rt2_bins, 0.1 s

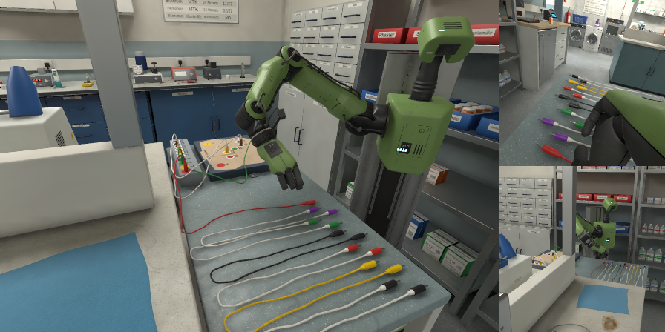R 481 -312 65, -21 33 -92, 78 63 5, 6, tips 17 32 106, 18 62 108, 6 44 74, -10 40 66. Base. Camera 1058 -207 411, -83 -34 -45, -38 93 1

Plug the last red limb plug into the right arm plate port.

0 127 131 120 129 132 124 240 128 128 128 128 128 128 128 128 128 128 128 128 128 128 128
